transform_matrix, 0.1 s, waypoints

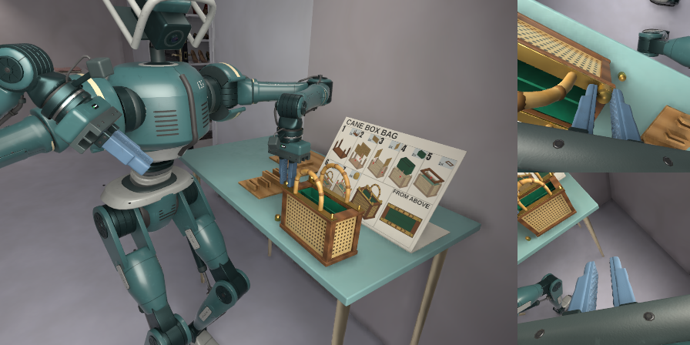R 353 -276 1118, 50 50 -71, 71 -70 1, 17. L 356 156 938, 0 0 -100, -99 12 0, 18. Base. Camera 809 -547 1321, -57 72 -40, 78 63 2
right matrix: 0.493 0.714 0.498 0.353 0.513 -0.700 0.496 -0.276 0.702 0.011 -0.712 1.118; gripper: 0.017
left matrix: -0.117 -0.993 0.005 0.356 -0.993 0.117 -0.001 0.156 0.000 -0.005 -1.000 0.938; gripper: 0.018
base: 0.000 0.000 0.000

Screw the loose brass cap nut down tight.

right matrix: 0.490 0.722 0.488 0.353 0.520 -0.692 0.501 -0.276 0.699 0.008 -0.715 1.118
left matrix: -0.139 -0.990 0.005 0.356 -0.990 0.139 -0.001 0.156 0.000 -0.005 -1.000 0.938; gripper: 0.000
base: 0.000 0.000 -0.001
